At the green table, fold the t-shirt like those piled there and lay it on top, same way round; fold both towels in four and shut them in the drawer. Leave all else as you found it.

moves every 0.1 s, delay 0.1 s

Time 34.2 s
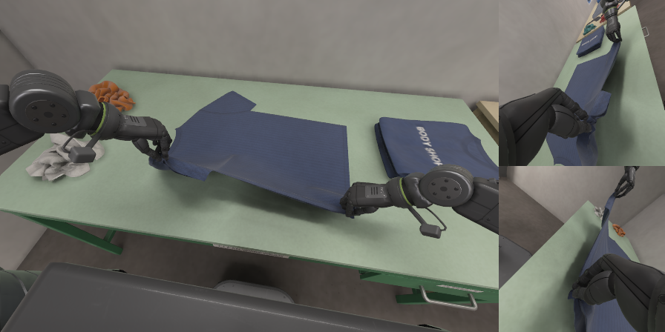C554 R566621300500600500405500531000t513533605i519542606m503543605r489538602l476540592e630560236 L451586319500600500417500445000t513467605i519455606m501456606r489462602l477461592e374549259 E509554

R500498501499500500500i495476486 L500497501499502500500
R500499503497500500500 L501500504497500500500
R501499507496500500500 L501503509496500501500
R502500510495500501500 L502506513495499501500
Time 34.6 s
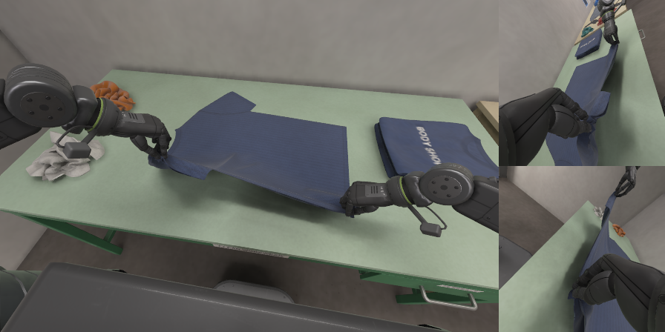C554 R566620301500600499405500531000t513534605i519542606m503543605r489538602l476540592e629561237 L451585320500600499415499447000t513467605i519455606m501456606r489462602l477461592e374549261 E509554

R503500515495500501500 L503510518495499501500
R503501518495500501500 L504513522495499501500
R503501521495500500500 L504516527495499501500e510497528
R503501524496500500500 L505519530496498501500e512497531
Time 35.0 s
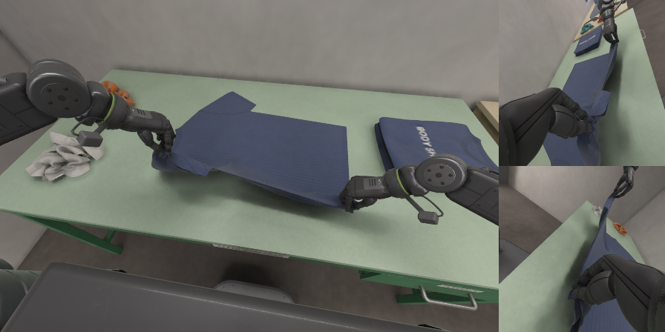C554 R566621305499600493405501531000t513534605i519542606m503543605r489538602l476540592e628563241 L451588324499600493416495446000t513467605i519455606m501456606r489462602l477461592e376548267 E509554

R504501526496500500500 L505523533496498501500
R504502526496500501500 L505524533496498501500
R503501519 L504519525
hold
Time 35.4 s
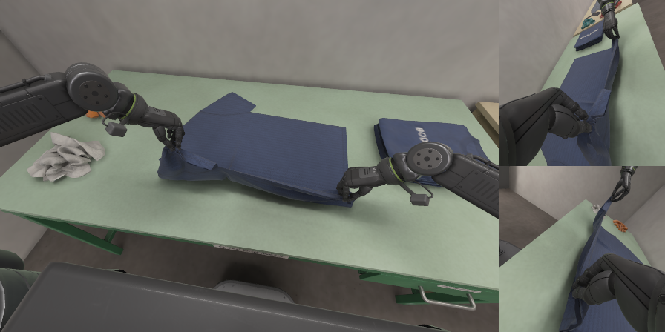C554 R568622312499599488405502531000t513534605i519542606m503543605r489538602l476540592e626567249 L453596334498599488417492445000t513467605i519455606m501456606r489462602l477461592e380549277 E509554

hold
hold
hold
hold
